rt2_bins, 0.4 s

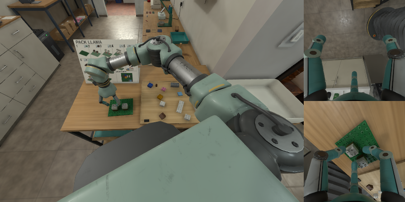R 502 28 914, -5 4 -100, 4 -100 -4, 49, tips 0 -33 147, 28 16 147, -28 16 147. L 291 449 1166, 0 0 -100, 0 -100 0, 142, tips 0 82 147, 71 -41 147, -71 -41 147. Base. Head -27 56. Camera 89 -29 1438, 50 -25 -83, -45 -89 0

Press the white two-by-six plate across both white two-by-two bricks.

0 128 128 128 128 128 128 0 128 96 127 157 145 126 99 145 126 128 128 128 128 128 128 0 128 128 128 128 128 128 128 128 128 128 128 128 128 128
